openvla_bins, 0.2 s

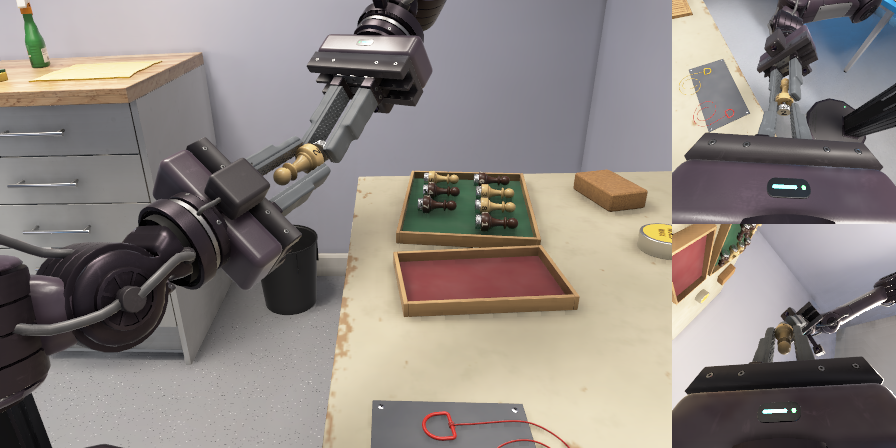R -31 -54 486, 59 -48 65, -70 -70 12, 26. L -11 -75 505, -46 83 -32, -79 -22 57, 19. Camera 350, -5 -90 -43

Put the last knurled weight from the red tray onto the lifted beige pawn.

128 128 128 180 88 184 0 129 127 129 128 128 128 0
